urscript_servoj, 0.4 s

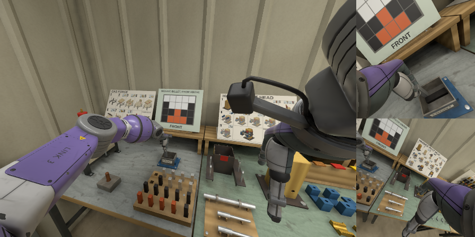R joints 151 29 -81 125 -93 98 -84, 408 -18 1103, 0 0 -100, 100 0 0, 96, tips 15 -12 123, 21 106 124, 4 106 125, -13 107 122. L joints -54 138 52 49 96 -31 32, 710 429 841, 4 1 -100, -95 -29 -5, 2, tips 15 -35 124, 16 -58 125, 6 -44 68, -10 -40 59. Torso joints 360. Base. Camera 187 45 1280, 82 46 -34, 49 -87 0
servoj([2.6280, 0.5085, -1.4200, 2.1892, -1.6183, 1.7088, -1.4723]) # right
rq_move(0) # right
set_thumb([0.015, -0.012, 0.123]) # right
set_index([0.021, 0.106, 0.124]) # right
set_middle([0.004, 0.106, 0.125]) # right
set_ring([-0.013, 0.107, 0.122]) # right
servoj([-0.9341, 2.4054, 0.9142, 0.8541, 1.6720, -0.5432, 0.5544]) # left
rq_move(251) # left
set_thumb([0.015, -0.035, 0.124]) # left
set_index([0.016, -0.058, 0.125]) # left
set_middle([0.006, -0.044, 0.068]) # left
set_ring([-0.010, -0.040, 0.059]) # left
set_torso([0.360])
set_base([0.000, 0.000, 0.0000])

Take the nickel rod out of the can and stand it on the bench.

servoj([-0.8946, 2.4511, 0.8534, 0.9068, 1.5881, -0.5610, 0.7356]) # left
rq_move(255) # left
set_thumb([0.018, -0.062, 0.113]) # left
set_index([0.021, -0.032, 0.113]) # left
set_middle([0.006, -0.044, 0.063]) # left
set_ring([-0.010, -0.042, 0.056]) # left
